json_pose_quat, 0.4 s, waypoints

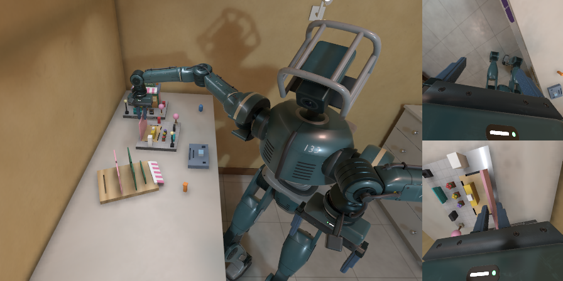R 163 -759 899, -1 0 -100, 68 -73 -1, 18. L 360 211 1110, 0 0 -100, 0 -100 0, 110. Base. Camera 777 227 1624, -61 -51 -60, -68 72 7
{"right": {"position": [0.163, -0.759, 0.899], "rotation": [0.004, -0.930, -0.368, 0.004], "gripper": 0.018}, "left": {"position": [0.360, 0.211, 1.110], "rotation": [0.000, -1.000, -0.001, 0.000], "gripper": 0.110}, "base": [0.000, 0.000, 0.000]}

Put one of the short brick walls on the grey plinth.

{"right": {"position": [0.198, -0.734, 0.955], "rotation": [0.000, -0.928, -0.372, 0.004], "gripper": 0.025}, "left": {"position": [0.359, 0.211, 1.110]}}
